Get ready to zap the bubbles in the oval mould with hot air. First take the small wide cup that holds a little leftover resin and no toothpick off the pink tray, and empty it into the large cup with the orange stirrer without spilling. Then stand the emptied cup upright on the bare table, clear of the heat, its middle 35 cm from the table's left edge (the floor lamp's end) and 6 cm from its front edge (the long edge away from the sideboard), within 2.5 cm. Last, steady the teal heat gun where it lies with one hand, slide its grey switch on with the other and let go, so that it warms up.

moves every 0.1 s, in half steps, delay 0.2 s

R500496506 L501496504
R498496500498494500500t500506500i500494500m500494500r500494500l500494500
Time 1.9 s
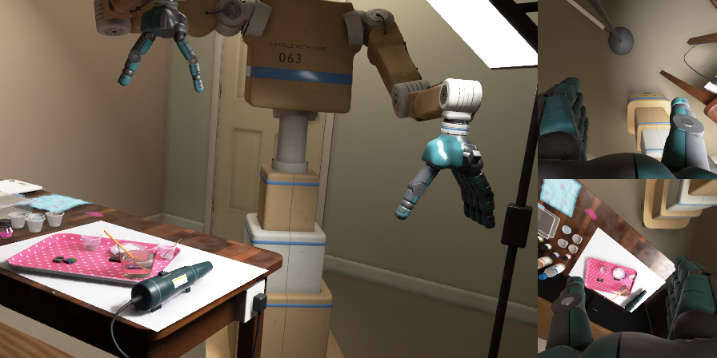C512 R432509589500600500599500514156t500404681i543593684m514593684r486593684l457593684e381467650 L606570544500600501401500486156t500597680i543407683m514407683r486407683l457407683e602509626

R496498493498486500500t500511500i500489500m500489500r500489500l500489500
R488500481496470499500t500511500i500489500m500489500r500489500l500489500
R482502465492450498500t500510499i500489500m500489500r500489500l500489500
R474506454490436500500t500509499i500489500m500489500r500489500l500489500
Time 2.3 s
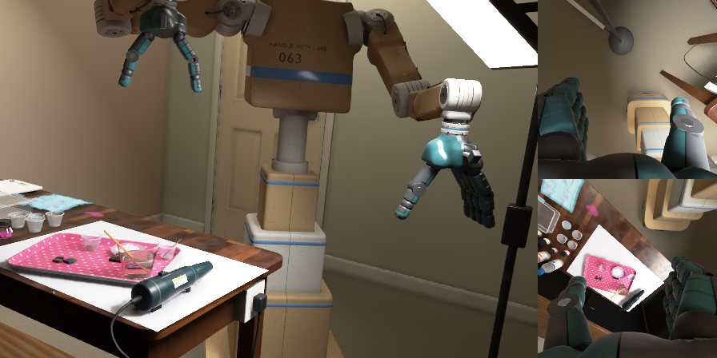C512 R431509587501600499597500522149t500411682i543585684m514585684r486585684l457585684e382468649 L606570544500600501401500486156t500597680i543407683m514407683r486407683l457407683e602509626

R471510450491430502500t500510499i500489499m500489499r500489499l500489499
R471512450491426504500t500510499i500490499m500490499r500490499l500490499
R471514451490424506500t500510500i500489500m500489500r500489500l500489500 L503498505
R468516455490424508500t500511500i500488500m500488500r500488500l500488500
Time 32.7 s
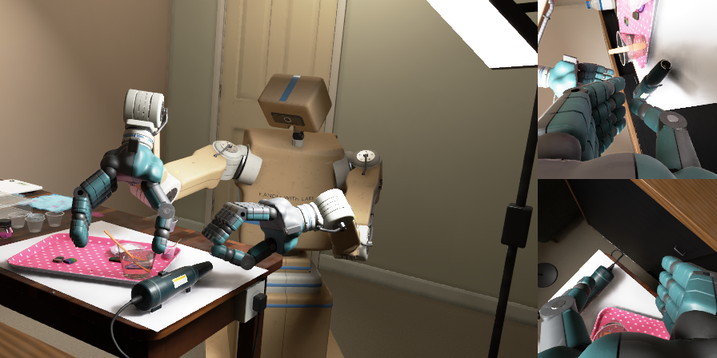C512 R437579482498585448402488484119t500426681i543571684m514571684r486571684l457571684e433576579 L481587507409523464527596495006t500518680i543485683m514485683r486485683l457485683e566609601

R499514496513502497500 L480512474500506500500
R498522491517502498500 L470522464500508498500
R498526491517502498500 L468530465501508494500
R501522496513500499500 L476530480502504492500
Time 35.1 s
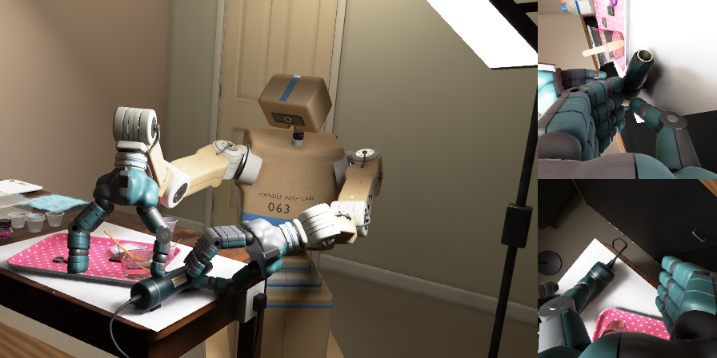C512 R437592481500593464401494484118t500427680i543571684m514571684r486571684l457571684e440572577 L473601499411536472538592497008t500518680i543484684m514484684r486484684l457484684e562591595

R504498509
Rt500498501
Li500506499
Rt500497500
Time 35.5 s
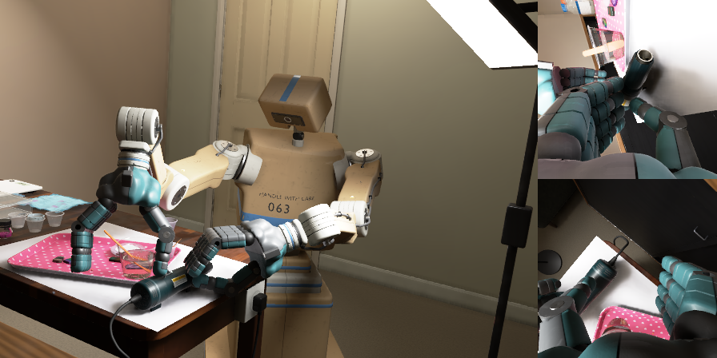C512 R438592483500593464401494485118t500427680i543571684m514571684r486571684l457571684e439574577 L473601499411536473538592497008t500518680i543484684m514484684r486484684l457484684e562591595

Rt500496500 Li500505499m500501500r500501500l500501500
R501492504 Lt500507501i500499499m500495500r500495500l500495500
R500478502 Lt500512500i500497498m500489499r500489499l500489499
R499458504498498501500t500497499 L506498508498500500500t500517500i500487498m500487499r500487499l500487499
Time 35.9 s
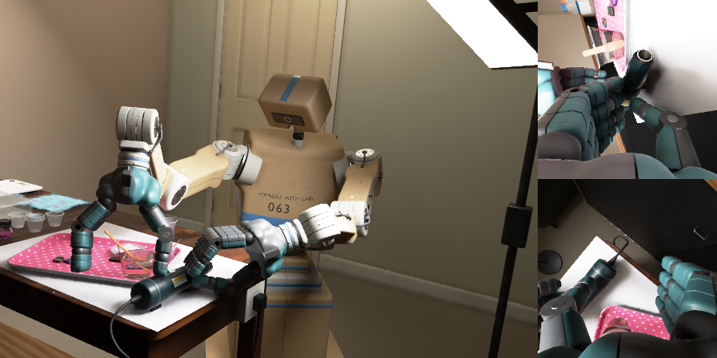C512 R438592483500593464401494485118t500427681i543571684m514571684r486571684l457571684e439574577 L473601499411536473538592497009t500518680i543483684m514483684r486483684l457483684e562591595

R500442508496498501500t500500499 L513486507497500503500t500517500i500488498m500486500r500486500l500486500
R501430513494498500500 L529476507496498507500t500517500i500490500
R503420519490500500500 L543466511496498509500t500514499
R502422523488500499500t500501500 L556456516496500509500t500505500m500498500r500498500l500498500
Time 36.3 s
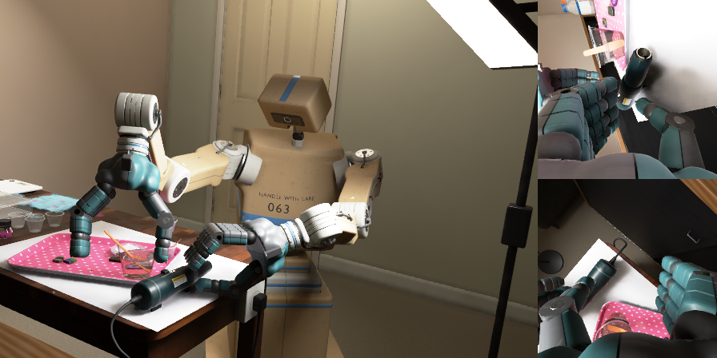C512 R437583483501593463402494483121t500424680i543571684m514571684r486571684l457571684e440569576 L475600499411535472537593496036t500532680i543470683m514470683r486470683l457470683e562592595

R500434523488500499500 L567452519498502510500t500501500
R502458517 L574454519498502508500t500498500
R502482509498500500500 L574458519499500506500t500498500
L566462517499500506500t500498500
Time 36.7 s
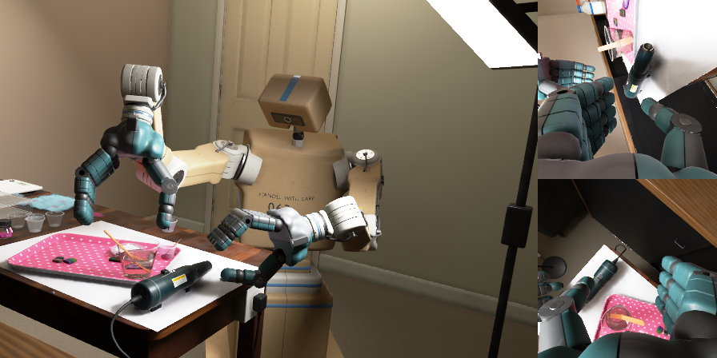C512 R437568487501589455402493484120t500425680i543571684m514571684r486571684l457571684e437564578 L488591502409529471531595494047t500539680i543466683m514466683r486466683l457466683e570600596

L554468516
L534478513500502502500
L515488508500502502500
hold
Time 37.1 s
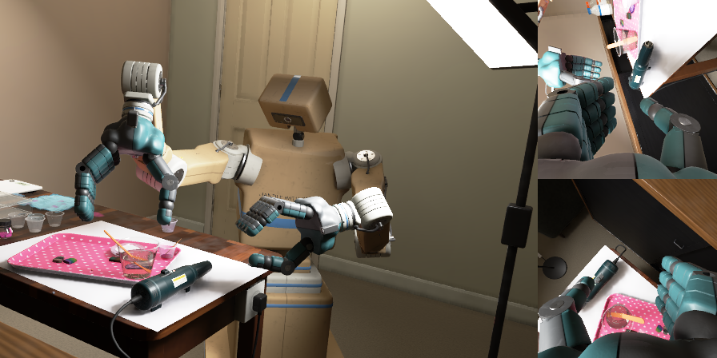C512 R437567487501589455402493484120t500425680i543571684m514571684r486571684l457571684e437564578 L501584504408526470529596493045t500538680i543466683m514466683r486466683l457466683e579605596

hold
hold
hold
hold
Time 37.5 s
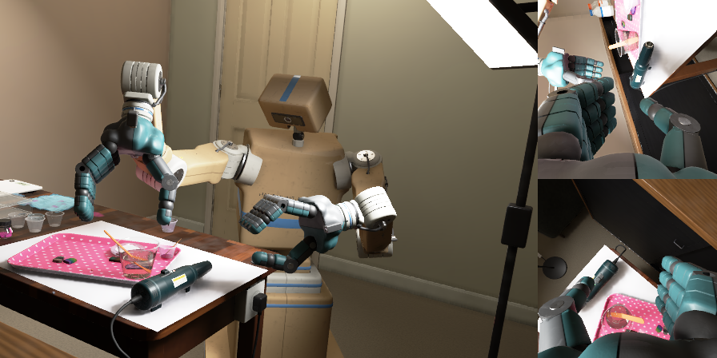C512 R437567487501589455402493484120t500425680i543571684m514571684r486571684l457571684e437564578 L502584505408525471528596493045t500537680i543466683m514466683r486466683l457466683e581604596

R503496505 L503494505
L505492505
R503496505
hold
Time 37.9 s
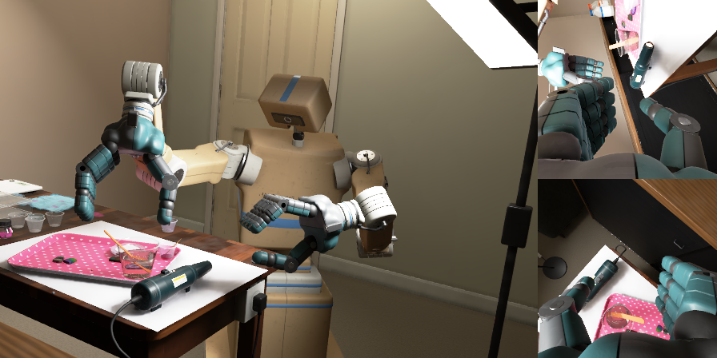C512 R437567487501589455402493484120t500425680i543571684m514571684r486571684l457571684e437564578 L502583505408525471528596493045t500537680i543466683m514466683r486466683l457466683e581604596

R503498505
hold
hold
hold
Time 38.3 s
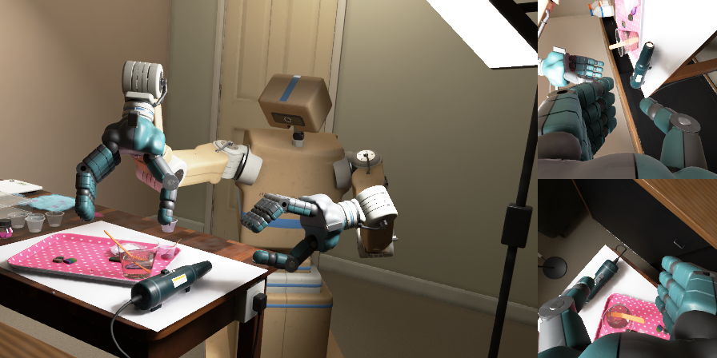C512 R438567487501589455402493484120t500425680i543571684m514571684r486571684l457571684e437564578 L502583505408525471528596493045t500537680i543466683m514466683r486466683l457466683e581604596

hold
hold
hold
hold
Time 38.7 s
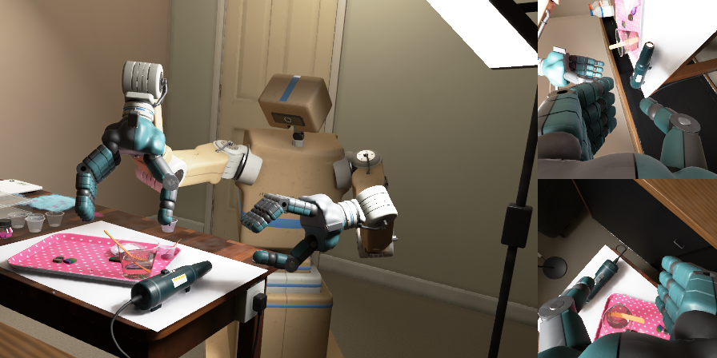C512 R438567487501589455402493484120t500425680i543571684m514571684r486571684l457571684e437564578 L502583505408525471528596493045t500537680i543466683m514466683r486466683l457466683e581604596

hold
hold
hold
hold
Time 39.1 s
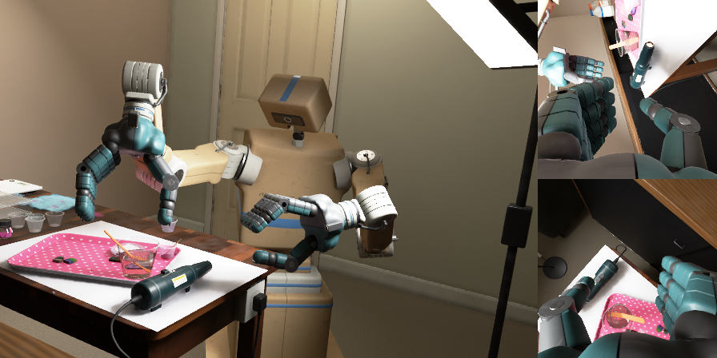C512 R438567487501589455402493484120t500425680i543571684m514571684r486571684l457571684e437564578 L502583505408525471528596493045t500537680i543466683m514466683r486466683l457466683e581604596

L501496504
hold
hold
hold
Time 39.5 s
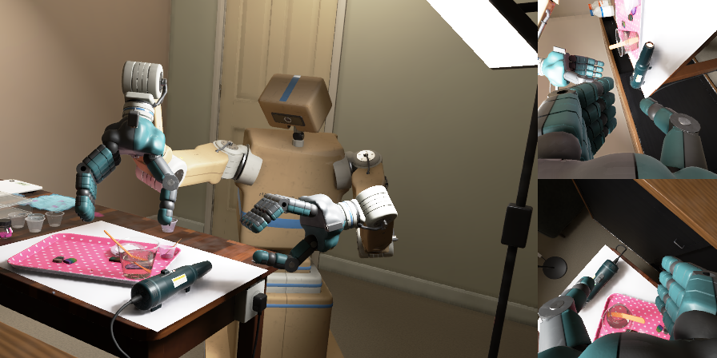C512 R438567487501589455402493484120t500425680i543571684m514571684r486571684l457571684e437564578 L502583505408525471528596493045t500537680i543466683m514466683r486466683l457466683e581604596

done
